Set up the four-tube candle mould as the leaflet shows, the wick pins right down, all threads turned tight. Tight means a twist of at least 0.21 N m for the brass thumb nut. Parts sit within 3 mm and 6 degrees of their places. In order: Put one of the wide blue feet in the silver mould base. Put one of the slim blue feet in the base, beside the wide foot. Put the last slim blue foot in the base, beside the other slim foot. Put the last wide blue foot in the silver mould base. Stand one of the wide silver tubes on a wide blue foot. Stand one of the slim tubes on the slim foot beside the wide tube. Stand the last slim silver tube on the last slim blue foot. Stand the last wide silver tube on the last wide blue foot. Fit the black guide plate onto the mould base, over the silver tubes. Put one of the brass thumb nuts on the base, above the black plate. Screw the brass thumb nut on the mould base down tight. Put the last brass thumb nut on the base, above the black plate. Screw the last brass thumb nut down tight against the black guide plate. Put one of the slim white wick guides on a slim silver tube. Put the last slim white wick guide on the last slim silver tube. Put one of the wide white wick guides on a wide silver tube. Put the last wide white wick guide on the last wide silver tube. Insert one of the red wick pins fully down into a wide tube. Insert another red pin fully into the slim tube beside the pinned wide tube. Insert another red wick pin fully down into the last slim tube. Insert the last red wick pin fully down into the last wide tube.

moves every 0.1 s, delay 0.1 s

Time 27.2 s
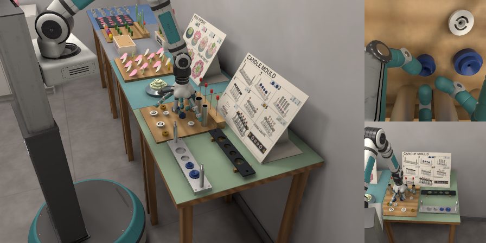C534 R501692552500600500552500586026t500479632i613463629m512517633r487517633l387463629e457537546

hold
hold
R499504500t500503500m498497500r502497500
R499509500t500505500m497496500r503496500
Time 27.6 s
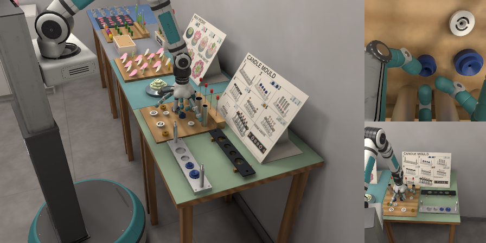C534 R501692551500600500552500586026t500479632i613463629m512517633r487517633l387463629e457537546

R499509500m497496500r503496500
R500506499t500504500m497496500r503496500
R500503499t500504501m497496500r503496500
Rt500500501m500499500r501500500
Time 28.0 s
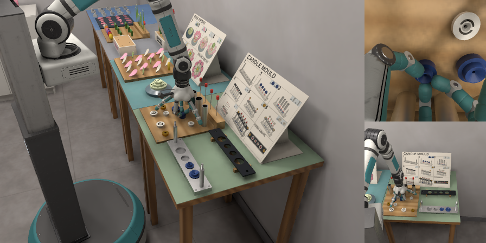C534 R501695551500600500552500586016t500484632i613463629m509513633r490513633l387463629e459540546

Rt500501498i499500501m499498498r501499498l501501501
R499501500t500503497i497501503m498498497r502498497l503501503
Ri496501504l504501504
R499499500i494502505l505502504
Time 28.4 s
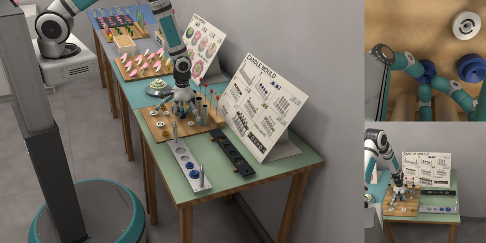C534 R501695551500600500552500586016t500484632i611464630m509512632r491513632l389464630e459540546

R499494499t500504497i494502505m498497498r502497498l506502505
R499487499i494502505l506502505
R500476498t500505496i494502505m497496497r503496497l506502505
R499467496500499501500i494502504l506502504
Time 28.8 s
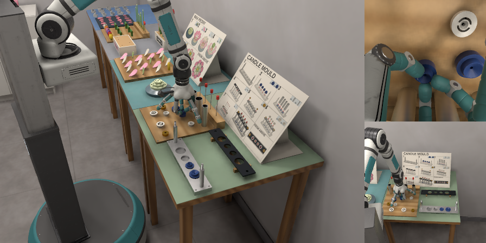C534 R501692551500600500552500586016t500484632i605466636m509513632r491513632l395466636e458538546

R500459490500498502500i494502504l506502504
R500455483499497502500i494502504l506502504
R501459474499497502500i493502504l507502504
R501468465499497502500
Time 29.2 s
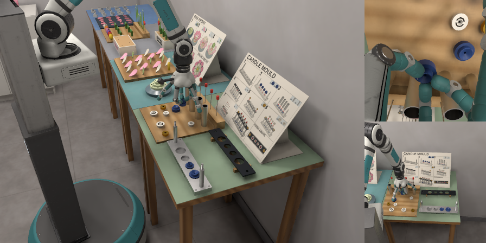C534 R501674546498600499549502587016t500484632i598468641m509513632r491513632l402468641e449527543

R502479457500497502500i494502503l506502503
R502489452499497502500t500504497i495502503m497497498r502497498l506502503
R502499449499497503500i495502502m498497498
R502506449499497503500i497501501
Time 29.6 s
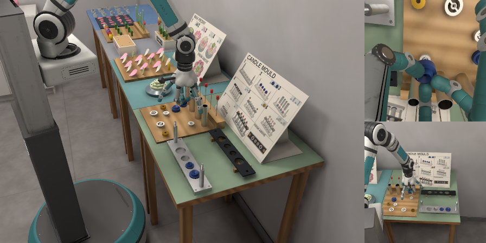C534 R502667527495600498545504589016t500484632i591470644m509513632r491513632l409470644e444522534

R502512450499497502500m497497497
R502515452499497502500t500505497m497496497r502496498
R501518453499497502500
R501521454499497502500r503496497
